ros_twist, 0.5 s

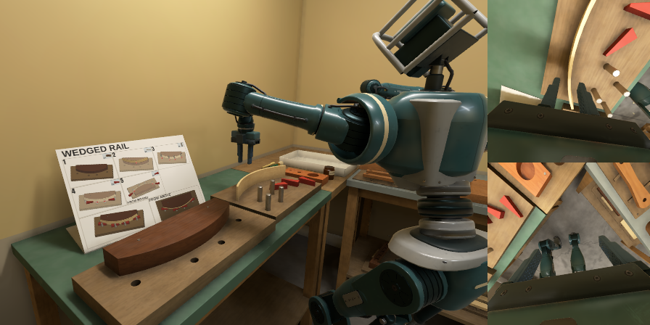R 391 -144 251, 0 0 -100, 0 -100 0, 110. L 507 347 160, -1 0 -100, -78 -62 0, 34. Base. Camera -487 716 437, 91 -33 -26, -34 -94 2

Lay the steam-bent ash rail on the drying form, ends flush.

right_twist: {linear: {x: 0.000, y: 0.000, z: 0.000}, angular: {x: 0.00, y: 0.00, z: 0.00}}
right_gripper: {position: 0.110}
left_twist: {linear: {x: 0.028, y: -0.026, z: 0.000}, angular: {x: 0.01, y: 0.02, z: -0.10}}
left_gripper: {position: 0.034}
cmd_vel: {linear: {x: 0.000, y: 0.000}, angular: {z: 0.000}}
